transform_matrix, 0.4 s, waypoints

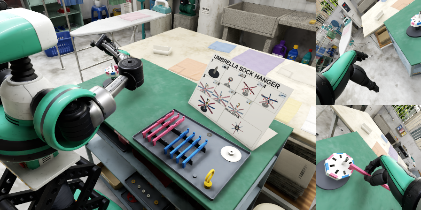R 605 102 992, 7 -9 -99, 100 2 7, 3, tips 15 38 124, 23 56 125, 7 56 125, -10 43 56, -22 41 51. L 397 563 1132, 0 0 -100, -100 0 0, 96, tips 15 12 123, 21 -106 124, 4 -106 125, -13 -107 122, -28 -104 102. Base. Camera -218 -692 1578, 66 44 -61, 56 -83 0
right matrix: -0.017 0.997 0.074 0.605 0.996 0.023 -0.087 0.102 -0.089 0.072 -0.993 0.992; gripper: 0.003; thumb: 0.015 0.038 0.124; index: 0.023 0.056 0.125; middle: 0.007 0.056 0.125; ring: -0.010 0.043 0.056; little: -0.022 0.041 0.051
left matrix: 0.000 -1.000 0.001 0.397 -1.000 0.000 -0.002 0.563 0.002 -0.001 -1.000 1.132; gripper: 0.096; thumb: 0.015 0.012 0.123; index: 0.021 -0.106 0.124; middle: 0.004 -0.106 0.125; ring: -0.013 -0.107 0.122; little: -0.028 -0.104 0.102
base: 0.000 0.000 0.000

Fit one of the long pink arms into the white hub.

right matrix: -0.017 0.995 0.099 0.604 0.997 0.024 -0.076 0.102 -0.078 0.097 -0.992 0.988; gripper: 0.000; thumb: 0.017 0.052 0.119; index: 0.022 0.049 0.123; middle: 0.006 0.048 0.121; little: -0.021 0.041 0.051
